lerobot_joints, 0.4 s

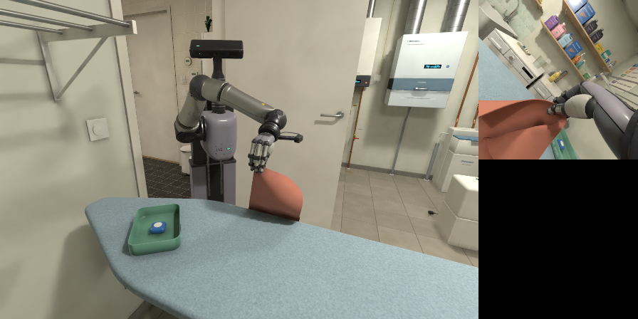R joints 138 -4 42 79 -95 -82 112, 607 -37 1049, 36 -35 -86, 62 -60 50, 0, tips 15 36 105, 17 48 107, 5 43 107, -10 38 102. Torso joints 680. Camera 1124 -288 1279, -88 33 -33, 34 94 1
{"j1.pos": 137.9, "j2.pos": -4.3, "j3.pos": 41.7, "j4.pos": 79.4, "j5.pos": -94.8, "j6.pos": -81.5, "j7.pos": 111.5, "grip.pos": 0, "thumb_x.pos": 15.0, "thumb_y.pos": 36.2, "thumb_z.pos": 105.5, "index_x.pos": 17.5, "index_y.pos": 48.0, "index_z.pos": 106.9, "middle_x.pos": 4.8, "middle_y.pos": 42.5, "middle_z.pos": 106.5, "ring_x.pos": -10.4, "ring_y.pos": 38.1, "ring_z.pos": 102.2, "t1.pos": 679.6}

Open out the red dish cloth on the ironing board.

{"j1.pos": 134.3, "j2.pos": -4.4, "j3.pos": 36.3, "j4.pos": 78.4, "j5.pos": -100.0, "j6.pos": -77.9, "j7.pos": 114.6, "grip.pos": 0, "thumb_x.pos": 17.4, "thumb_y.pos": 73.7, "thumb_z.pos": 85.2, "index_x.pos": 16.0, "index_y.pos": 23.5, "index_z.pos": 95.4, "middle_x.pos": 4.4, "middle_y.pos": 30.7, "middle_z.pos": 98.9, "ring_x.pos": -10.2, "ring_y.pos": 38.1, "ring_z.pos": 101.7, "t1.pos": 679.6}
